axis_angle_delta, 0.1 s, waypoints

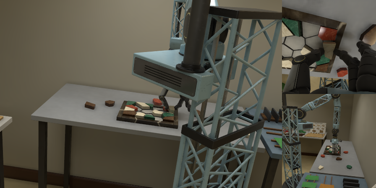R 413 -302 65, -3 -3 -100, -62 -78 5, 27, tips 0 -27 176, 30 94 176, 0 24 178, -30 95 177. Base. Camera -647 968 681, 68 -66 -33, -67 -74 11

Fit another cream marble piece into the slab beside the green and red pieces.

position: 0.0 0.0 -1.3; rotation: -0.04 0.58 0.82 0.6; gripper: 1.3; thumb: 0.0 0.8 -0.3; index: 0.0 0.0 0.0; middle: 0.0 -1.1 -0.3; ring: 0.0 0.1 -0.1
base: 0.0 0.0 0.0
